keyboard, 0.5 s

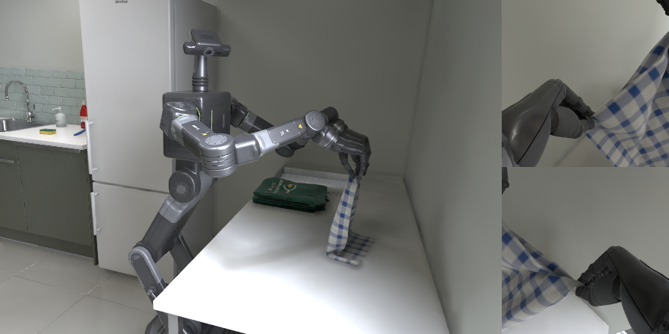R 347 307 1092, 32 95 -1, 95 -32 -3, 0, tips 15 35 126, 20 50 126, 4 50 126, -13 47 122, -28 49 110. L 429 326 1325, 26 94 -20, -76 33 57, 0, tips 14 -36 126, 21 -50 125, 3 -51 126, -12 -47 121, -28 -49 109. Base. Camera 1450, 1 26 96, 100 -4 0

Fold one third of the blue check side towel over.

R> d29 r67 s1 e2 l4 L> d27 r63 k2 l3
